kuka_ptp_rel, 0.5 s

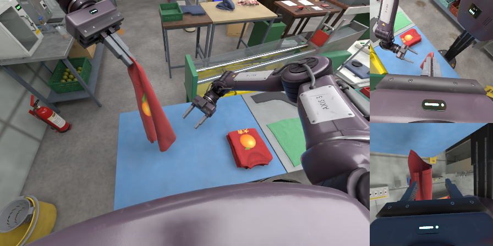R joints 86 32 -128 62 -26 79 27, 490 -125 223, -48 78 -40, -86 -52 1, 70. L joints 134 19 -128 74 -61 90 23, 480 49 565, -48 -52 -71, -74 67 0, 3. Torso joints 874. Base. Camera 127 -16 773, 54 -12 -83, -22 -98 0

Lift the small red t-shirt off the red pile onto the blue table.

R: PTP_REL {A1 -1.72, A2 -4.08, A3 -0.88, A4 -4.35, A5 1.58, A6 3.72, A7 -0.79}
L: PTP_REL {A1 1.27, A2 -2.38, A3 -3.51, A4 -0.55, A5 3.05, A6 3.37, A7 -1.36}
L: GRIP(0.0)
